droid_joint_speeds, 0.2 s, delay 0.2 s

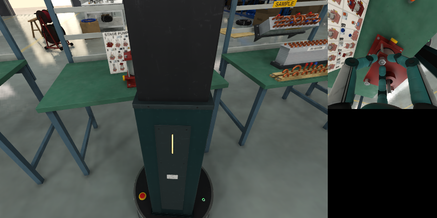R joints -28 27 82 -7 -71 -167, 537 228 991, -3 1 -100, -97 -26 2, 28, tips 0 -22 152, 20 11 152, -19 11 153. Torso joints 824. Base. Camera -544 -9 1328, 78 7 -62, 7 -100 -3

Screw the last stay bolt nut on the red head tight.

[0.00, 0.00, -0.01, 0.00, 0.00, 0.00, 0.88, 0.000, 0.011, 0.000, -0.005, -0.003, 0.000, 0.005, -0.003, 0.000, 0.000, 0.000, 0.000, 0.00]
